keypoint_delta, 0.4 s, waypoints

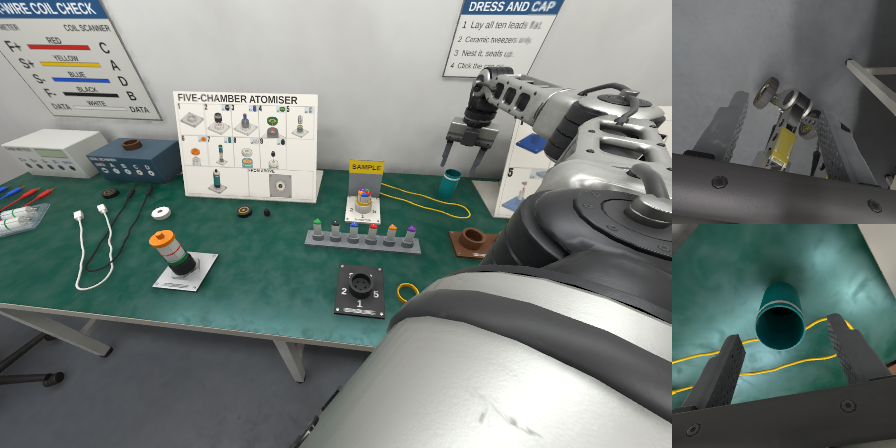R 357 333 590, 0 100 0, 85 0 -52, 69. L -442 227 -104, 1 100 0, 35 0 94, 57. Base. Head -44 44. Camera 439, 0 70 72, 100 0 0

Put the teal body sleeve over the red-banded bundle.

R496547500 L500500500 B500500500 E501500
